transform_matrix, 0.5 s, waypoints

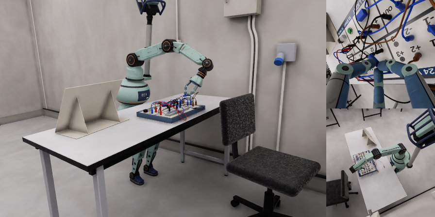R 564 -77 878, -35 -48 -80, 76 35 -54, 5, tips 0 -18 147, 7 -1 142, -7 -1 142. Base. Camera 1470 -1468 1174, -62 75 -23, 78 63 -3
matrix: -0.544 0.761 -0.354 0.564 0.804 0.353 -0.478 -0.077 -0.239 -0.545 -0.804 0.878; gripper: 0.005; thumb: 0.000 -0.018 0.147; index: 0.007 -0.001 0.142; middle: -0.007 -0.001 0.142
base: 0.000 0.000 0.000

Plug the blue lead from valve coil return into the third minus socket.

matrix: -0.005 0.938 -0.346 0.561 0.827 -0.191 -0.528 -0.076 -0.562 -0.289 -0.775 0.897; gripper: 0.010; thumb: 0.000 -0.017 0.147; index: -0.010 -0.004 0.130; middle: 0.011 -0.003 0.131
